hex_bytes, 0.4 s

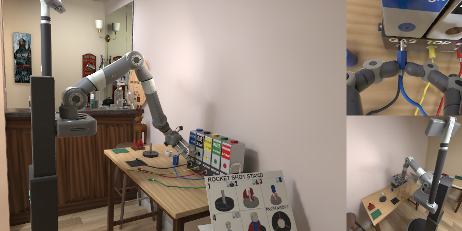R 92 496 1693, 59 77 24, 48 -9 -87, 8, tips 0 -20 158, 30 94 176, 0 11 160, -30 93 177. Base. Camera 622, 1 15 99, 100 -5 0

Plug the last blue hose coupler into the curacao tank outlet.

8FB8378BB7A276D890FFF8007B48288008197F68008598448008157FE800800800
